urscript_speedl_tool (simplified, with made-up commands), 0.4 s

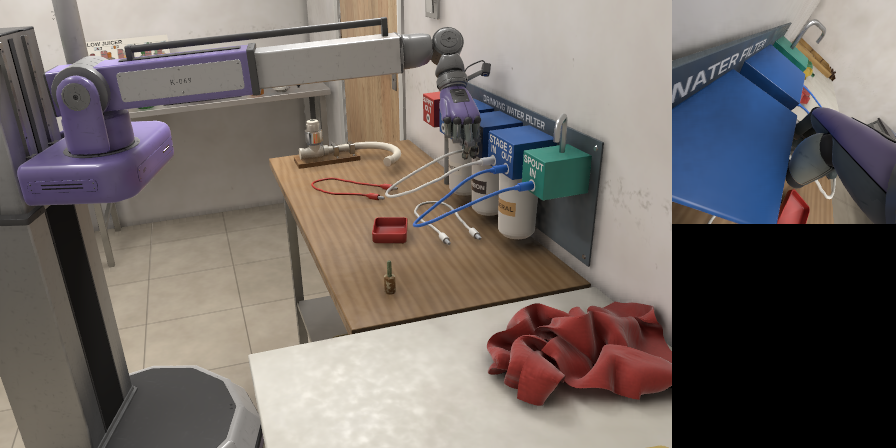R 251 431 1285, 0 100 0, 12 0 -99, 4, tips 15 39 121, 25 60 122, 8 57 123, -8 29 67, -17 30 58. Base. Camera 1415, -3 41 91, 100 6 0

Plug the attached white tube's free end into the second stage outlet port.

speedl(in_tool([0.001, 0.000, 0.001, 0.00, 0.00, 0.00]), a=5)
rq_move(162)
set_thumb([-0.007, -0.086, 0.031])
set_index([0.003, 0.049, 0.010])
set_middle([0.003, 0.054, 0.014])
set_ring([-0.001, 0.004, 0.015])
set_little([-0.003, 0.004, 0.020])
set_base([0.000, 0.000, 0.000])
